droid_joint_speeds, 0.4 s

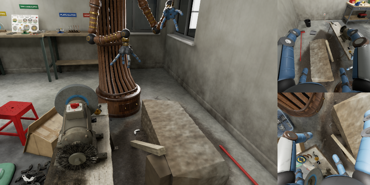R joints -74 -16 54 117 13 -107 37, 457 -184 760, 1 0 -100, 98 -21 1, 106, tips 0 -63 179, 146 0 157, 0 63 179, -145 0 159. L joints 80 31 -75 135 56 -76 130, 636 193 1148, 67 -56 -49, -13 -74 66, 195, tips 0 110 179, 110 0 179, 0 -110 179, -110 0 179. Torso joints 416. Base. Camera 1815 -1083 1257, -71 55 -44, 61 79 3

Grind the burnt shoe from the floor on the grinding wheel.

[0.02, -0.03, -0.03, 0.03, 0.02, 0.01, 0.02, 0.46, 0.000, 0.000, 0.000, 0.000, 0.000, 0.000, 0.000, 0.000, 0.000, 0.000, 0.000, 0.000, 0.01, -0.01, -0.01, 0.04, -0.01, -0.02, 0.01, 0.00, 0.000, 0.000, 0.000, 0.000, 0.000, 0.000, 0.000, 0.000, 0.000, 0.000, 0.000, 0.000, 0.000, -0.009, 0.028, 0.015]
